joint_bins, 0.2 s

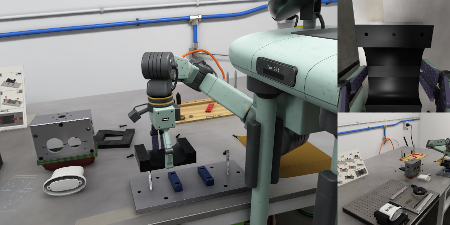R joints -22 107 -60 120 -60 105 61, 244 350 121, 0 1 -100, 100 0 0, 95. Torso joints 615. Base. Camera -477 496 516, 91 -21 -35, -25 -97 -6

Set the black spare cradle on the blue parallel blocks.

146 125 142 154 142 125 139 179 128 128 128 128
